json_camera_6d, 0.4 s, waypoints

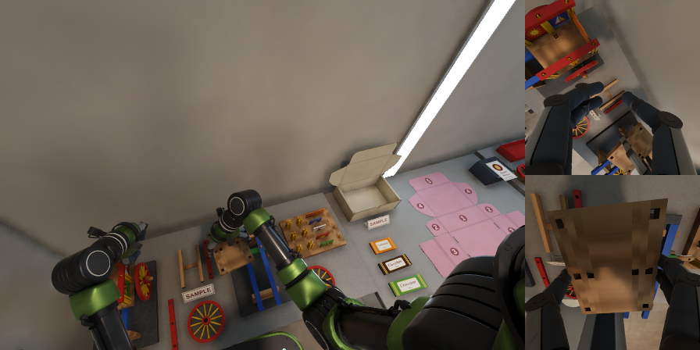R -113 243 823, 0 63 78, 90 -33 27, 113, tips 0 -66 146, 12 65 147, -12 65 147. L -363 201 698, -19 35 92, 35 -85 40, 26, tips 0 22 145, 12 -20 146, -12 -21 146. Base. Head -10 51. Camera 1793, 0 -62 -78
{"right": {"position": [-0.113, 0.243, 0.823], "rotation": [-0.430, -0.704, 0.565, 0.903, -0.334, 0.272], "gripper": 0.113, "thumb": [0.000, -0.066, 0.146], "index": [0.012, 0.065, 0.147], "middle": [-0.012, 0.065, 0.147]}, "left": {"position": [-0.363, 0.201, 0.698], "rotation": [-0.919, -0.393, -0.041, 0.345, -0.850, 0.398], "gripper": 0.026, "thumb": [0.000, 0.022, 0.145], "index": [0.012, -0.020, 0.146], "middle": [-0.012, -0.021, 0.146]}, "base": [0.000, 0.000, 0.000], "head": [-0.173, 0.897]}

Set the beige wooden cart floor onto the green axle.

{"right": {"position": [-0.109, 0.242, 0.822], "rotation": [-0.435, -0.705, 0.561, 0.901, -0.338, 0.273], "gripper": 0.098, "thumb": [0.000, -0.050, 0.149], "index": [0.012, 0.048, 0.150], "middle": [-0.012, 0.049, 0.150]}, "left": {"position": [-0.358, 0.200, 0.697], "rotation": [-0.918, -0.394, -0.043, 0.345, -0.849, 0.399], "gripper": 0.025, "thumb": [0.000, 0.021, 0.145], "index": [0.012, -0.021, 0.146], "middle": [-0.012, -0.019, 0.146]}, "base": [-0.001, -0.021, -0.135], "head": [-0.174, 0.897]}
